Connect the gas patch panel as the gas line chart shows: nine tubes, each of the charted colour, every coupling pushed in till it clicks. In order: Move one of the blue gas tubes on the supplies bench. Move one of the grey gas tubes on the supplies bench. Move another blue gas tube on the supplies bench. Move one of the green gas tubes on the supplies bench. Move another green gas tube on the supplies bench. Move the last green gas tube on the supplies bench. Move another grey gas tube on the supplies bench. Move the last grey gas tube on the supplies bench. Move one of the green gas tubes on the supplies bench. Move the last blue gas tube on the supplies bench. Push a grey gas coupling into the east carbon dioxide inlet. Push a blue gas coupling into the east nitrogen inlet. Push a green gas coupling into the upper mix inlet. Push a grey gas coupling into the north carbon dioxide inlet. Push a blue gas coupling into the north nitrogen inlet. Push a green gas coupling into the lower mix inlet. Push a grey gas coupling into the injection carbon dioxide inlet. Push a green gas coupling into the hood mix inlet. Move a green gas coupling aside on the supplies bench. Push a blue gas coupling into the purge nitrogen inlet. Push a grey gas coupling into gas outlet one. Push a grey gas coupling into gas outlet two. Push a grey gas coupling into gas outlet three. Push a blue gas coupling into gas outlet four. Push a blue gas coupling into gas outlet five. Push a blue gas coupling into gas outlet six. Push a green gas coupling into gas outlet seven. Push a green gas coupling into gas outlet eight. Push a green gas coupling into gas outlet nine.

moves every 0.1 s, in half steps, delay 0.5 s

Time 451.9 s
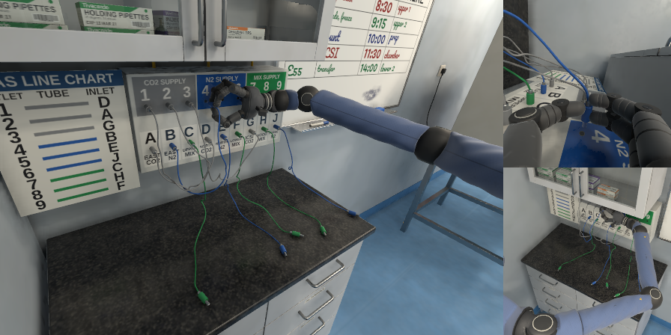C528 R471555446414499448506401491005t500485658i515511660m485514661e647569434

hold
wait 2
R499498506
R499498515
R497498513
R493496506
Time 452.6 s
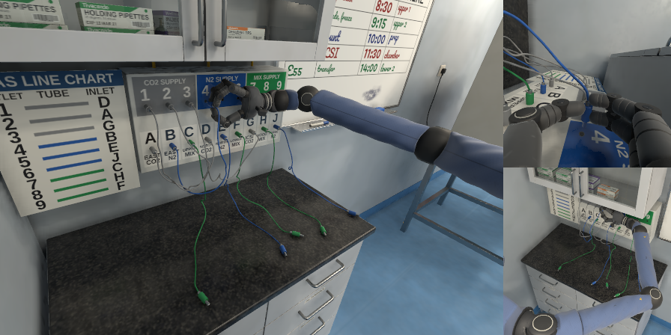C528 R471554446414499448506401491005t500485658i515511660m485514661e647569434

R490496502
R490496500
R491496498
R494496499
R496496501
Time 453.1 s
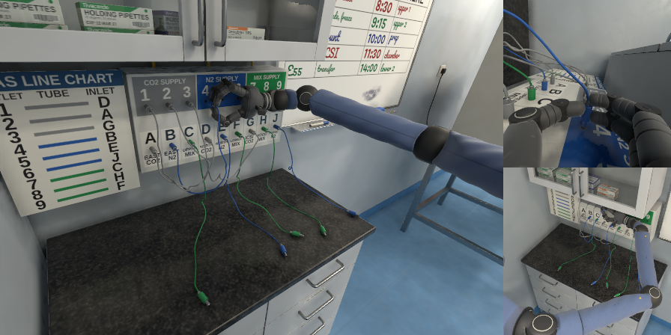C528 R470555449414499448506401491005t500485658i515511660m485514661e645568434

R498496502t500514491i500488493m500487493
R496496503t500516490i500486492m500485492
R496496503500500500500t500518489i500485491m500484491
R498496502t500518488m500483491
Ri500484491
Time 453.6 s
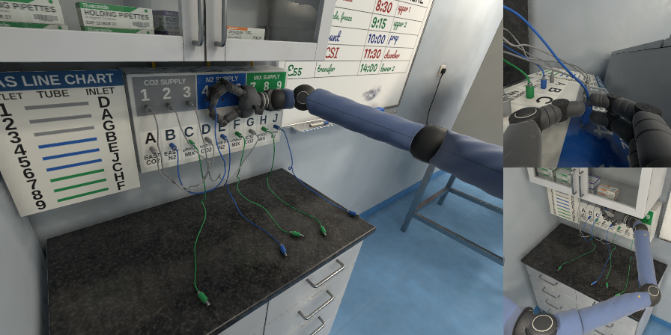C528 R468555450414499448506401491005t500485658i515511660m485514661e643568434

R498496500
hold
hold
hold
hold
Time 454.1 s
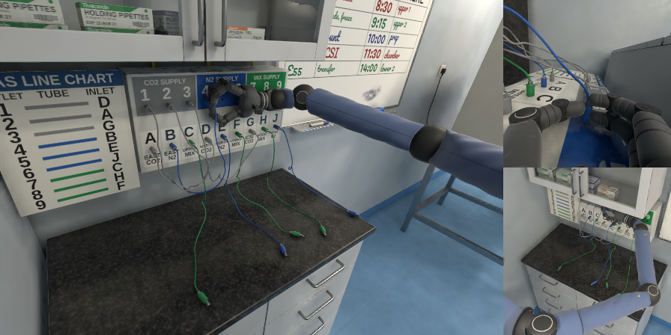C528 R468555450414499449506401491005t500485658i515511660m485514661e642568434

R498496500
R495496503
R493496507
R492496510
R490496512
R490496512
